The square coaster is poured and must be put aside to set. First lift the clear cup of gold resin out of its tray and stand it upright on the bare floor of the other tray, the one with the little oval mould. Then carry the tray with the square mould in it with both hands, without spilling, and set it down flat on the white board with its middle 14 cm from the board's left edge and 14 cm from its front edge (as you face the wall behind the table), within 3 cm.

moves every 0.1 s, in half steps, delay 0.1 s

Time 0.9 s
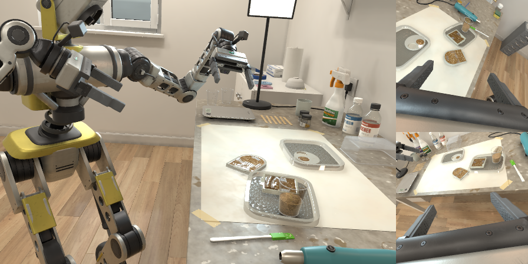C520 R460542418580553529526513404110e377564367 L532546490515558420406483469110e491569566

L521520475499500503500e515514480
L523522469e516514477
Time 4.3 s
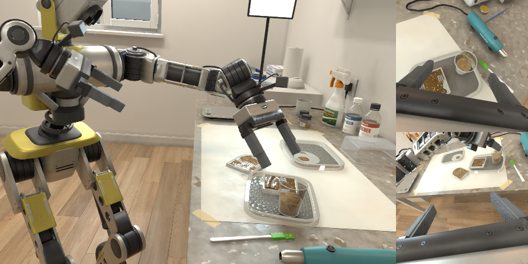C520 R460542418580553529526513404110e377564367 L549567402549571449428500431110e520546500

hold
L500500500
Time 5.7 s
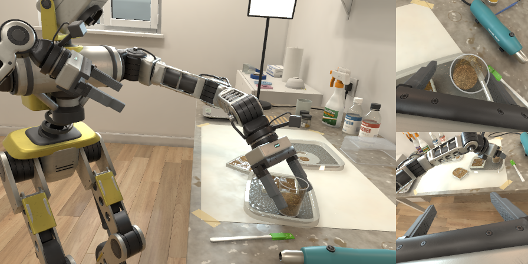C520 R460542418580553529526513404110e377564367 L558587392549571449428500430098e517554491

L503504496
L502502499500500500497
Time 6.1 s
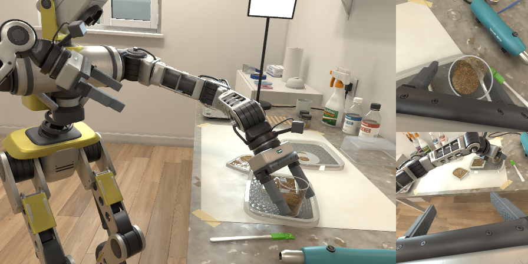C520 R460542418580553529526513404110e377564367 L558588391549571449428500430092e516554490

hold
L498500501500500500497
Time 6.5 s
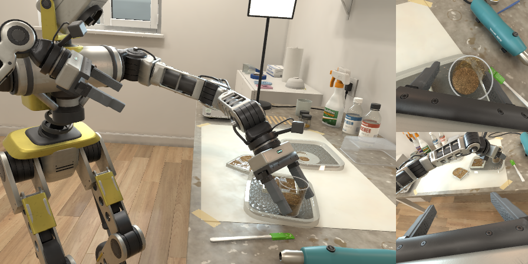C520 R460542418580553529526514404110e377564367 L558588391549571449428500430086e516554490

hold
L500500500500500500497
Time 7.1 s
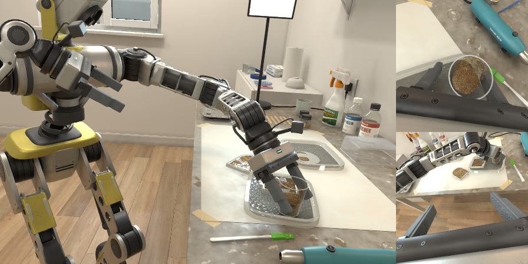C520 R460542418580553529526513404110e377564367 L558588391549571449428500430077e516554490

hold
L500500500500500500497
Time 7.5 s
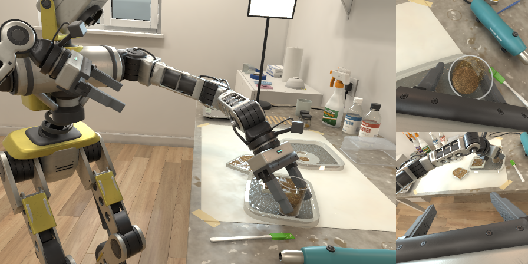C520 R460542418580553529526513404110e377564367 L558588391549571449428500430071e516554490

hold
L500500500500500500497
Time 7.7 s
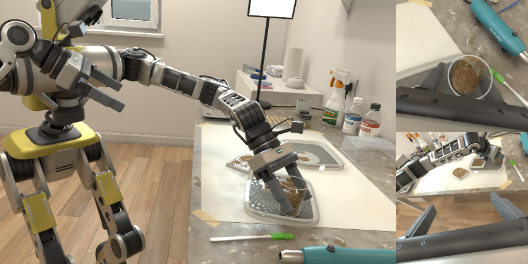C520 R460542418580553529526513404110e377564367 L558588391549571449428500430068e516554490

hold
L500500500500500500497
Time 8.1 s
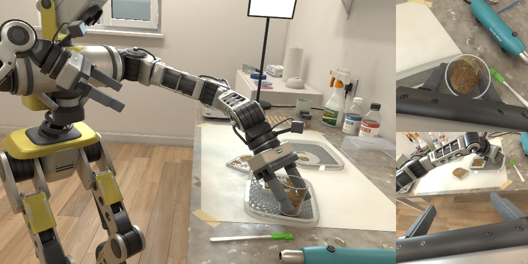C520 R460542418580553529526513404110e377564367 L558588391549571449428500430062e516554490

hold
L502500499500500500497
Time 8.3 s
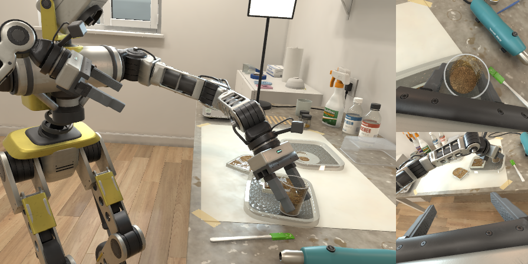C520 R460542418580553529526513404110e377564367 L558588391549571449428500430059e517554490

hold
L500500500500500500497
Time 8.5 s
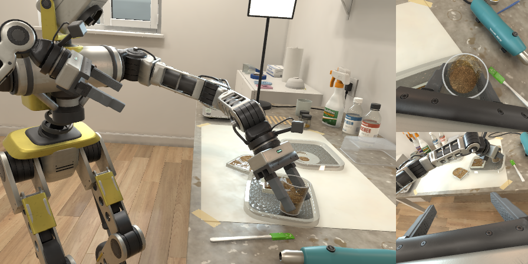C520 R460542418580553529526513404110e377564367 L558588391549571449428500430056e516554490

hold
L500500500500500500497
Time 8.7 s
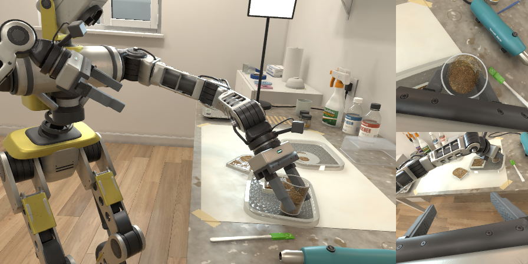C520 R460542418580553529526513404110e377564367 L558588391549571449428500430054e516554490

hold
hold
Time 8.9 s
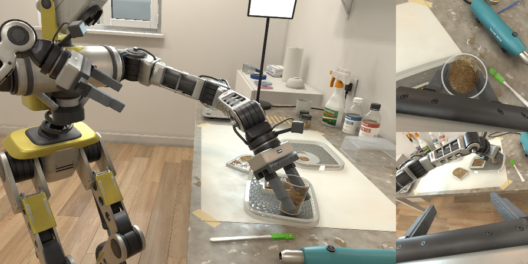C520 R460542418580553529526513404110e377564367 L558588391549571449428500430053e516554490

hold
L500490500
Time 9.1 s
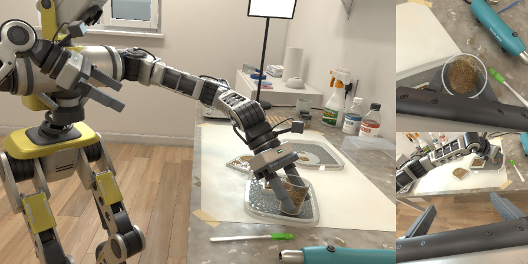C520 R460542418580553529526513404110e377564367 L558588391549571449428500430052e516554490

L500480500
L500464500
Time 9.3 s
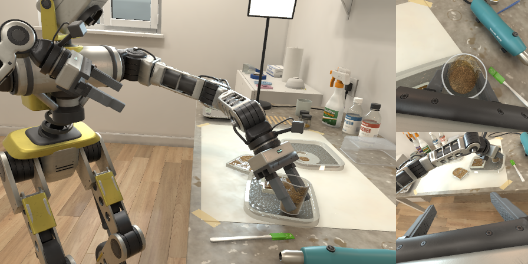C520 R460542418580553529526514404110e377564367 L558587391549571449428500430052e517553490

L500456500
L500462500
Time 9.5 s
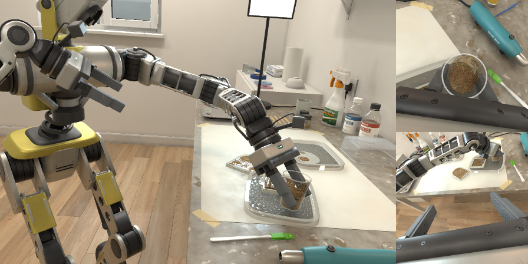C520 R460542418580553529526513404110e377564367 L558582391549571449428500430052e517551490

L500474500
L500486500
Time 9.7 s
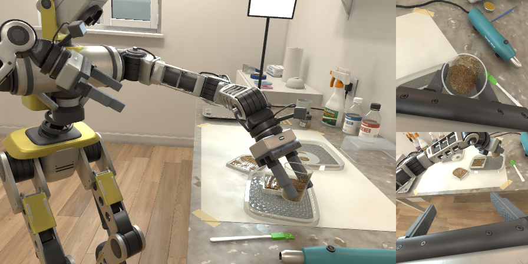C520 R460542418580553529526513404110e377564367 L558579391549571449428500430052e517550490

hold
hold
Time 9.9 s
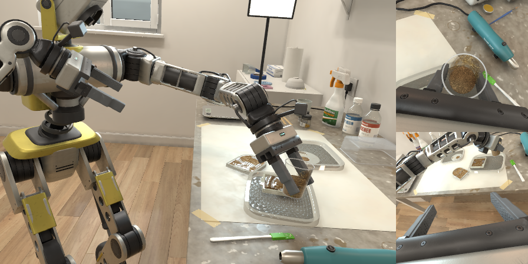C520 R460542418580553529526513404110e377564367 L558578391549571449428500430052e517550489

hold
L504500509
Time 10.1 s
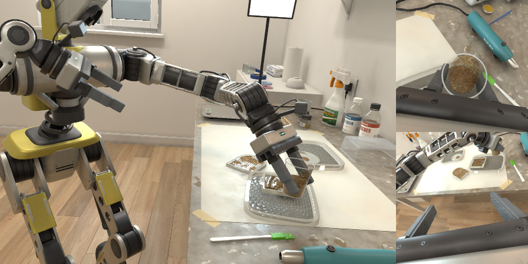C520 R460542418580553529526514404110e377564367 L558578391549571449428500430052e517550489

L509500520
L518500538
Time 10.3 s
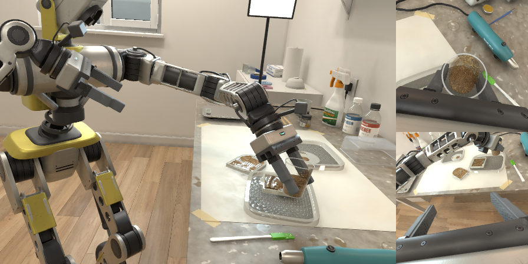C520 R460542418580553529526514404110e377564367 L559578393549571449428500430052e518550491

L525500554
L535500574
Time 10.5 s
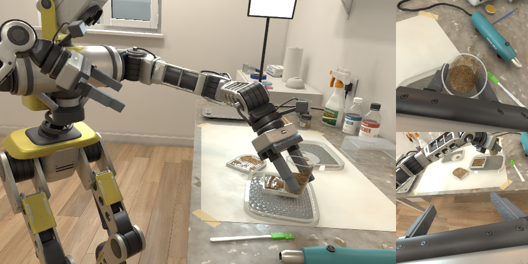C520 R460542418580553529526514404110e377564367 L561578397549571449428500430052e519550497

L541500587500498500500
L545500596
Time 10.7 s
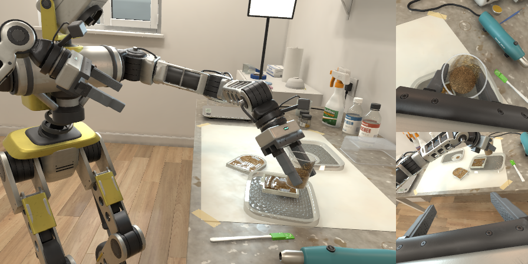C520 R460542418580553529526514404110e377564367 L565578405549571449428500430052e521550505

L546502598e505490586
L547500600
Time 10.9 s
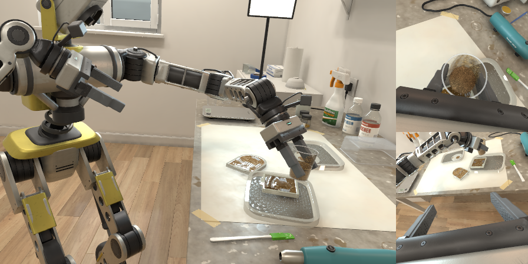C520 R460542418580553529526514404110e377564367 L570578416550571450429500430052e521550514

L547500600
L547500600500498500500
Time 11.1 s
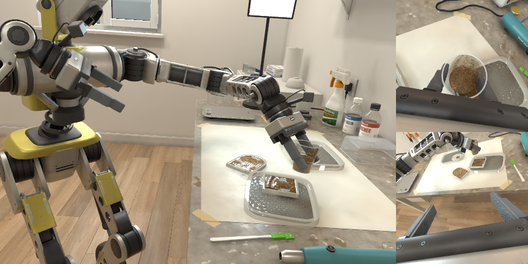C520 R460542418580553529526514404110e377564367 L575578426550571450429500430052e521549523

L547500600
L547500600
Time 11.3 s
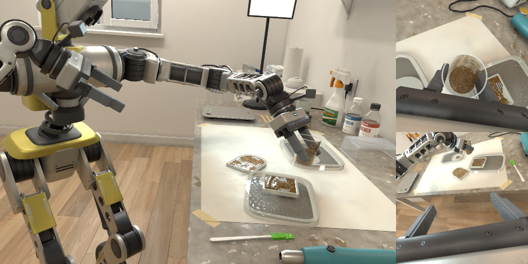C520 R460542418580553529526514404110e377564367 L580578437550570450429500429052e520548530

L547500601
L547500600501498502500
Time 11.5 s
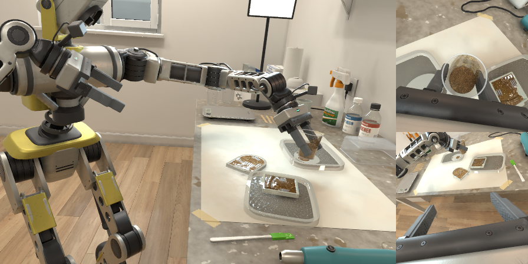C520 R460542418580553529526514404110e377564367 L585578448550570450429500429052e518547537

L547500600
L546500598502498499500
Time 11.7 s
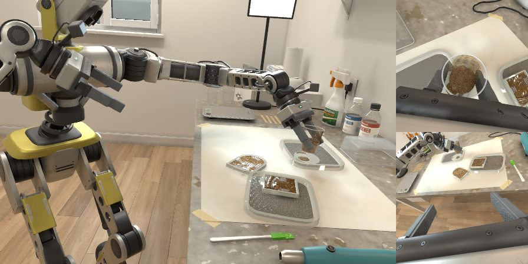C520 R460542418580553529526514404110e377564367 L590578458550571450430500429052e516546542

L545504596
L539512583
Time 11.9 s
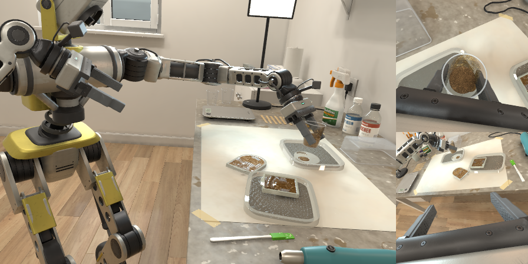C520 R460542418580553529526514404110e377564367 L595578469551571451430500428052e515545546

L532520569
L521528550
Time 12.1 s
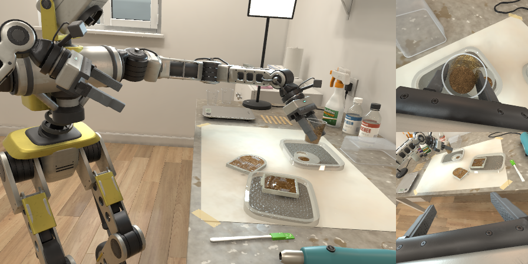C520 R460542418580553529526513404110e377564367 L599580477551571451430500428052e514545548

L515532533
L508532516500498500500
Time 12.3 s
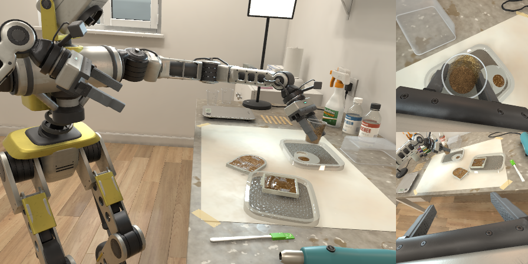C520 R460542418580553529526513404110e377564367 L601583482551571451430500428052e513545549

L503528505
L500518500
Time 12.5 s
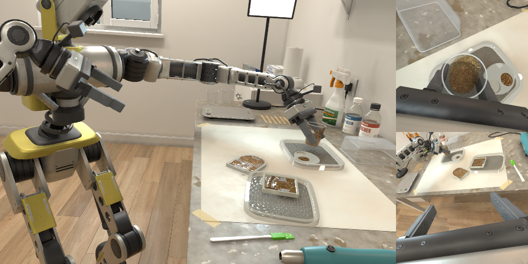C520 R460542418580553529526513404110e377564367 L602587483551571451431500428052e513546549

L500512500500500500526
hold
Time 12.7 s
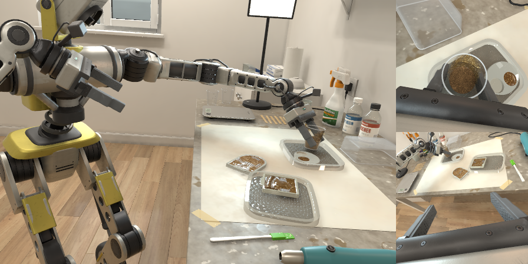C520 R460542418580553529526513404110e377564367 L602588483551571451431500428052e513546549

hold
hold
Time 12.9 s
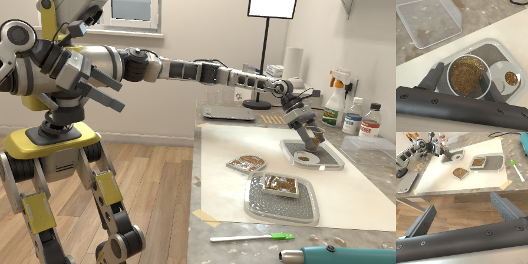C520 R460542418580553529526513404110e377564367 L602589483551571451431500428078e513546549

hold
hold
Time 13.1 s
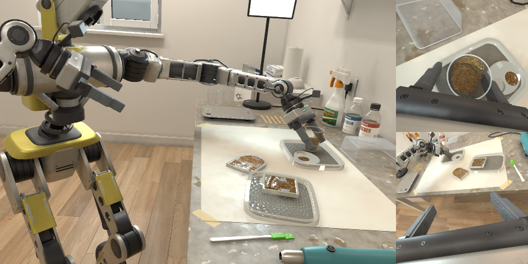C520 R460542418580553529526513404110e377564367 L602589483551571451431500428078e513546549

L492490506
R502502499500500500460 L483476515
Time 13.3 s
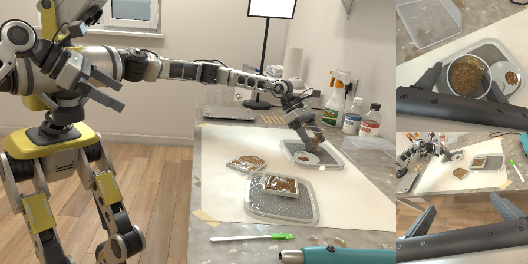C520 R460542418580553529526514404110e377564367 L602588483551571451431500428078e513546549

R512506497500502500460 L468456530
R528514489498506501460 L457442536500502500500
